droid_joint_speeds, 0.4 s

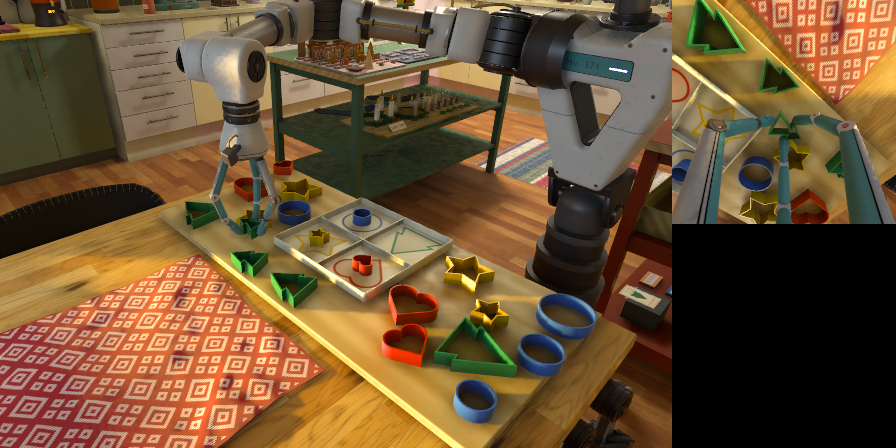R joints 112 55 -107 85 -83 83 -80, 614 -309 55, 0 0 -100, 30 -95 0, 30, tips 0 -21 199, 18 11 199, -19 10 199. Torso joints 217. Base. Camera 946 400 503, -52 -70 -50, -80 59 1

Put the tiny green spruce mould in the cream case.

[0.04, 0.11, 0.09, 0.68, -0.05, 0.07, -0.43, 0.91, 0.000, 0.000, 0.000, 0.000, 0.000, 0.000, 0.000, 0.000, 0.000, 0.003, 0.000, 0.000, 0.000]
